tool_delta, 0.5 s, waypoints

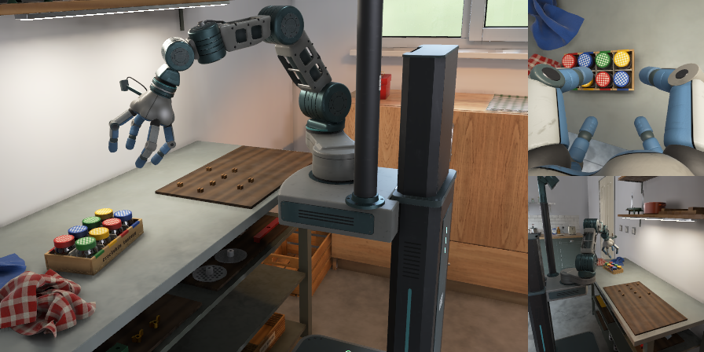R -327 368 1303, -46 89 -6, 79 44 43, 89, tips 0 -54 158, 54 0 157, 0 54 157, -54 0 157. Base. Camera 592, -1 32 95, 100 3 0

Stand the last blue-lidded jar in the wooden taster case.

done
